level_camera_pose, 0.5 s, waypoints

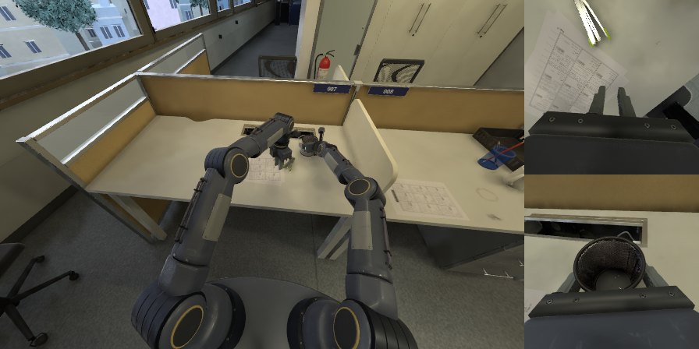R 266 632 800, -13 50 86, 99 1 15, 90. L 78 587 585, 0 100 0, 48 0 -88, 21. Camera 1436, 0 75 67, 100 0 0
R567658450487550586599501515090 L520647396500600500548500412021

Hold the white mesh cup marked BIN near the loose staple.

R567656450487550586599501515081
